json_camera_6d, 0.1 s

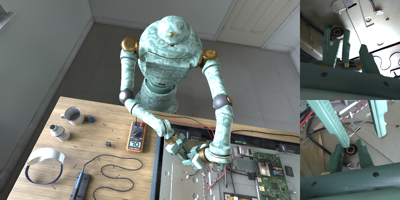R 198 302 805, 63 77 14, -65 61 -44, 28. L 187 295 762, -42 44 79, -63 48 -60, 40. Camera 878, 8 -51 -86
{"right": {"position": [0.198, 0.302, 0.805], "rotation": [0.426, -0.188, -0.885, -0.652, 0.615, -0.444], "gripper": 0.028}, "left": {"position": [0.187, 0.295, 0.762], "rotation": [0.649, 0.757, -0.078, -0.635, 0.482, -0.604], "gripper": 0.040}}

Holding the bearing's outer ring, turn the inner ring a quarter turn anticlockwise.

{"right": {"position": [0.198, 0.304, 0.808], "rotation": [0.433, -0.183, -0.883, -0.652, 0.613, -0.446], "gripper": 0.021}, "left": {"position": [0.187, 0.296, 0.763], "rotation": [0.650, 0.756, -0.078, -0.633, 0.481, -0.606], "gripper": 0.040}}
